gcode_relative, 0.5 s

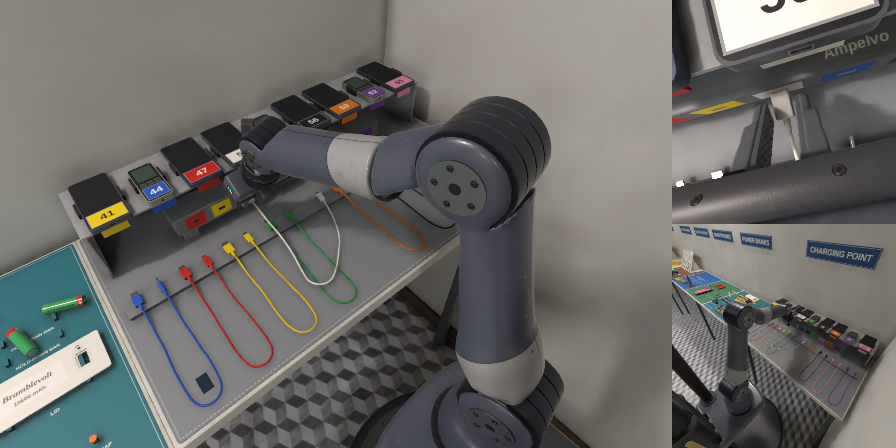R 622 59 56, 53 -2 -85, -4 -100 0, 22. Base. Camera 59 309 597, 52 -44 -73, -66 -75 -2

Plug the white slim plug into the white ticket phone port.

G91 G1 X-10.2 Y-7.7 Z13.5 A0.0 B0.0 C-0.3 S22.9
M100 (base) -0.4 0.0 0.0
